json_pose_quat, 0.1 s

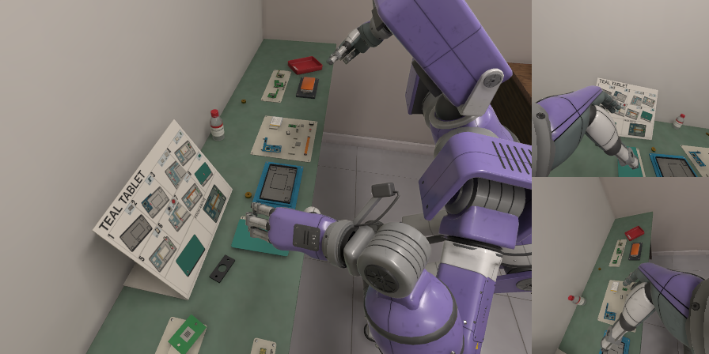R 399 -215 330, 70 34 -63, 7 -91 -41, 72, tips 15 -12 123, 15 105 124, 7 43 74, -10 40 66. L 438 283 273, 29 -71 -65, -95 -26 -14, 92, tips 15 7 124, 21 -100 126, 4 -101 125, -12 -100 122. Base. Camera 385 618 714, 17 -67 -72, -97 -22 -2
{"right": {"position": [0.399, -0.215, 0.330], "rotation": [0.207, -0.902, 0.046, -0.375], "gripper": 0.072, "thumb": [0.015, -0.012, 0.123], "index": [0.015, 0.105, 0.124], "middle": [0.007, 0.043, 0.074], "ring": [-0.010, 0.040, 0.066]}, "left": {"position": [0.438, 0.283, 0.273], "rotation": [0.200, 0.703, -0.575, 0.369], "gripper": 0.092, "thumb": [0.015, 0.007, 0.124], "index": [0.021, -0.100, 0.126], "middle": [0.004, -0.101, 0.125], "ring": [-0.012, -0.100, 0.122]}, "base": [0.000, 0.000, 0.000]}

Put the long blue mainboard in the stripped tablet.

{"right": {"index": [0.015, 0.106, 0.124], "ring": [-0.009, 0.040, 0.067]}, "left": {"position": [0.453, 0.261, 0.238], "rotation": [0.145, 0.636, -0.688, 0.318], "gripper": 0.081, "thumb": [0.015, 0.003, 0.124], "index": [0.021, -0.096, 0.126], "middle": [0.004, -0.097, 0.125], "ring": [-0.013, -0.097, 0.122]}}
